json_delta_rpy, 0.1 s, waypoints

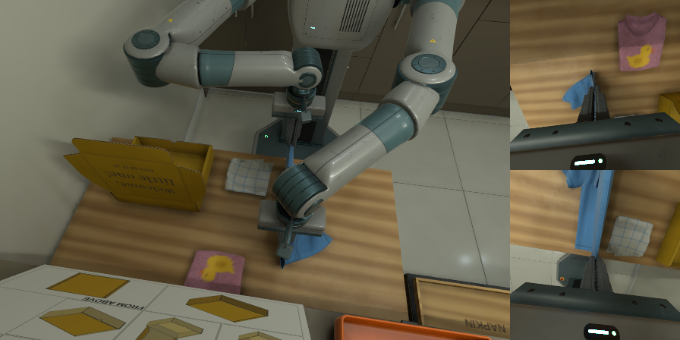R 443 -91 144, 1 0 -100, 1 -100 0, 3. L 746 -89 144, 0 0 -100, 1 -100 0, 4. Base. Camera 979 -135 835, -52 -6 -85, -13 99 1

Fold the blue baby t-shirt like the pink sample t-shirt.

{"right": {"position": {"x": 0.3, "y": 3.6, "z": -1.9}, "rotation": {"roll": -1.3, "pitch": 0.3, "yaw": 0.0}, "grip": 0.00}, "left": {"position": {"x": -0.2, "y": 3.4, "z": -2.2}, "rotation": {"roll": -1.3, "pitch": 0.3, "yaw": -0.5}, "grip": 0.00}, "base": {"forward": 0.3, "left": 0.0, "turn_left": 0.0}}
